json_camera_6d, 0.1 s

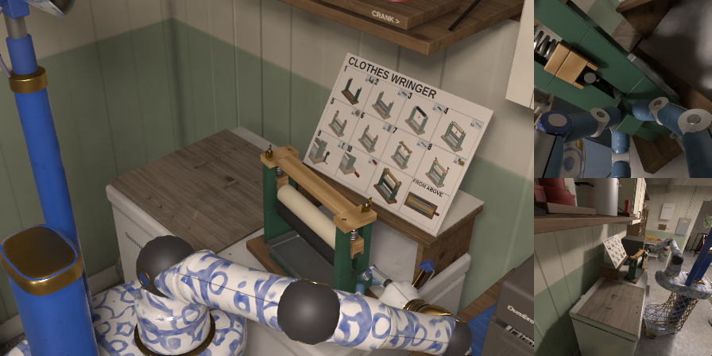R 207 215 1418, -46 -26 85, 32 84 43, 15, tips 0 -11 143, 17 9 145, -15 6 145. Base. Camera 1121, -1 -83 -56
{"arm": {"position": [0.207, 0.215, 1.418], "rotation": [0.828, -0.469, 0.308, 0.318, 0.844, 0.431], "gripper": 0.015, "thumb": [0.000, -0.011, 0.143], "index": [0.017, 0.009, 0.145], "middle": [-0.015, 0.006, 0.145]}, "base": [0.000, 0.000, 0.000]}

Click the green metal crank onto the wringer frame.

{"arm": {"position": [0.206, 0.214, 1.419], "rotation": [0.826, -0.475, 0.304, 0.326, 0.842, 0.429], "gripper": 0.000, "thumb": [0.000, -0.006, 0.140], "index": [0.000, 0.004, 0.136], "middle": [0.003, 0.001, 0.135]}, "base": [0.000, 0.000, 0.000]}
